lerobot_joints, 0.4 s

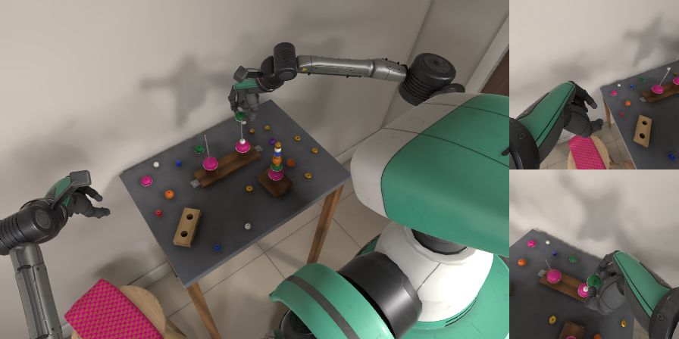R joints 102 30 -81 89 -108 72 -112, 602 -7 168, -13 30 -94, 99 0 -14, 12, tips 17 27 107, 17 65 108, 6 44 67, -10 41 61, -22 40 55. L joints 63 87 -37 98 105 -64 17, 527 390 221, 1 -42 -91, -100 0 -1, 13, tips 15 -27 124, 15 -66 125, 6 -44 74, -10 -40 66, -22 -39 59. Torso joints 189. Base. Camera 39 348 841, 48 -34 -81, -59 -81 -1
{"right_j1.pos": 101.6, "right_j2.pos": 30.2, "right_j3.pos": -80.9, "right_j4.pos": 89.3, "right_j5.pos": -108.2, "right_j6.pos": 71.7, "right_j7.pos": -112.2, "right_grip.pos": 13, "right_thumb_x.pos": 16.9, "right_thumb_y.pos": 27.2, "right_thumb_z.pos": 106.6, "right_index_x.pos": 17.4, "right_index_y.pos": 65.1, "right_index_z.pos": 108.1, "right_middle_x.pos": 6.3, "right_middle_y.pos": 44.3, "right_middle_z.pos": 67.4, "right_ring_x.pos": -10.1, "right_ring_y.pos": 41.4, "right_ring_z.pos": 60.7, "right_little_x.pos": -21.6, "right_little_y.pos": 39.8, "right_little_z.pos": 55.0, "left_j1.pos": 63.3, "left_j2.pos": 87.3, "left_j3.pos": -36.6, "left_j4.pos": 98.1, "left_j5.pos": 105.1, "left_j6.pos": -63.8, "left_j7.pos": 17.0, "left_grip.pos": 14, "left_thumb_x.pos": 14.7, "left_thumb_y.pos": -26.9, "left_thumb_z.pos": 124.1, "left_index_x.pos": 15.2, "left_index_y.pos": -66.2, "left_index_z.pos": 125.2, "left_middle_x.pos": 6.5, "left_middle_y.pos": -43.7, "left_middle_z.pos": 74.2, "left_ring_x.pos": -9.8, "left_ring_y.pos": -40.4, "left_ring_z.pos": 66.3, "left_little_x.pos": -21.6, "left_little_y.pos": -39.4, "left_little_z.pos": 59.3, "t1.pos": 189.4, "forward.pos": 0.0, "left.pos": 0.0, "turn_left.pos": 0.0}

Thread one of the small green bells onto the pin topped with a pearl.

{"right_j1.pos": 98.0, "right_j2.pos": 30.9, "right_j3.pos": -83.0, "right_j4.pos": 90.5, "right_j5.pos": -111.6, "right_j6.pos": 68.0, "right_j7.pos": -110.8, "right_grip.pos": 10, "right_thumb_x.pos": 17.3, "right_thumb_y.pos": 29.0, "right_thumb_z.pos": 105.4, "right_index_x.pos": 18.4, "right_index_y.pos": 61.3, "right_index_z.pos": 105.8, "right_middle_x.pos": 6.3, "right_middle_y.pos": 44.3, "right_middle_z.pos": 67.4, "right_ring_x.pos": -10.5, "right_ring_y.pos": 40.9, "right_ring_z.pos": 60.2, "right_little_x.pos": -21.2, "right_little_y.pos": 39.8, "right_little_z.pos": 55.1, "left_j1.pos": 63.3, "left_j2.pos": 87.2, "left_j3.pos": -36.6, "left_j4.pos": 98.0, "left_j5.pos": 105.1, "left_j6.pos": -63.8, "left_j7.pos": 17.0, "left_grip.pos": 14, "left_thumb_x.pos": 14.8, "left_thumb_y.pos": -26.8, "left_thumb_z.pos": 124.2, "left_index_x.pos": 14.5, "left_index_y.pos": -66.3, "left_index_z.pos": 125.6, "left_middle_x.pos": 6.4, "left_middle_y.pos": -43.6, "left_middle_z.pos": 74.2, "left_ring_x.pos": -9.8, "left_ring_y.pos": -40.4, "left_ring_z.pos": 66.3, "left_little_x.pos": -21.3, "left_little_y.pos": -39.6, "left_little_z.pos": 59.3, "t1.pos": 189.3, "forward.pos": 0.2, "left.pos": 0.0, "turn_left.pos": 0.0}
